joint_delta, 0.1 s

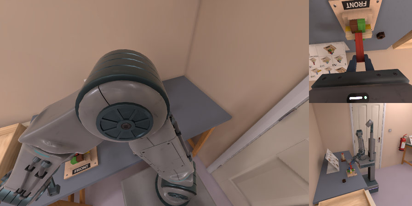R joints -55 13 21 124 -74 56 125, 336 384 168, 78 4 -63, -4 100 1, 23. Torso joints 461. Base. Camera -2 119 635, 65 -27 -71, -39 -92 0

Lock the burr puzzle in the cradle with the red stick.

R500507498502492497509478 B500500500
